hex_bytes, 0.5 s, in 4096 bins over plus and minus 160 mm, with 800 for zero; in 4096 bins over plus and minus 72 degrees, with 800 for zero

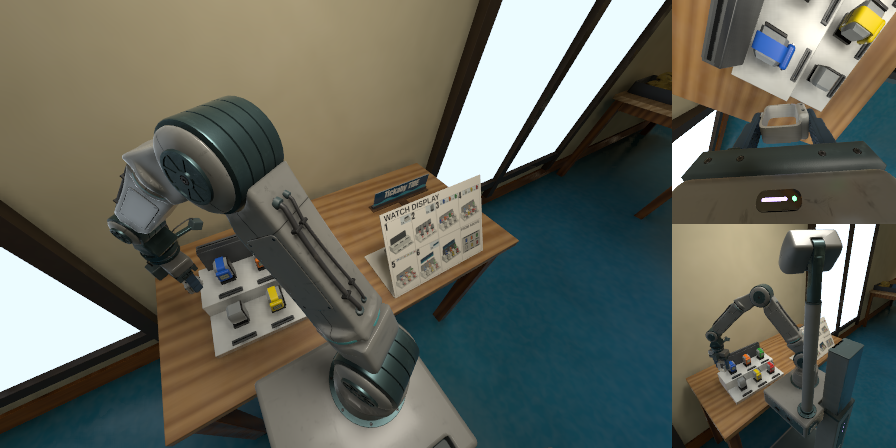R -382 577 323, 0 100 0, 84 0 -54, 60. Base. Camera 788, 0 74 67, 100 0 0

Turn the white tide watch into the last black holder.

72BAFEBFB802806B048D0800800800
